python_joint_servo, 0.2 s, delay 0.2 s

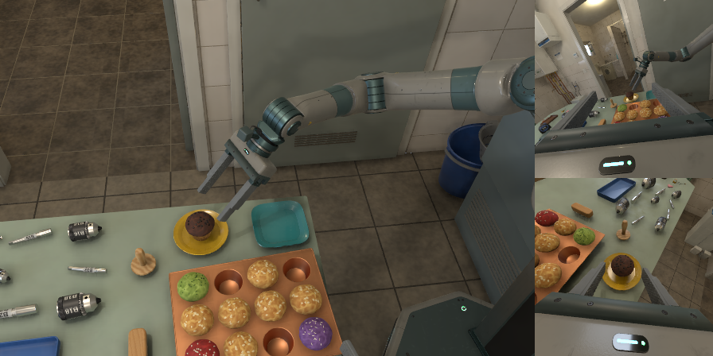R joints 31 50 -22 104 -131 65 13, 727 -396 960, 70 17 -70, 24 -97 0, 85. L joints 45 20 -11 85 -75 80 -64, 696 87 1161, 9 -99 -7, -98 -8 -19, 128. Torso joints 755. Camera 848 313 1899, -22 -61 -77, -95 32 2
right.servo_j([0.540, 0.871, -0.392, 1.808, -2.287, 1.141, 0.223])
right.gripper.move(0.085)
left.servo_j([0.790, 0.352, -0.191, 1.475, -1.313, 1.393, -1.111])
left.gripper.move(0.128)
torso.move(0.755)

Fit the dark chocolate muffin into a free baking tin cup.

right.servo_j([0.572, 0.785, -0.440, 1.664, -2.332, 1.070, 0.159])
left.servo_j([0.790, 0.352, -0.191, 1.476, -1.312, 1.393, -1.111])
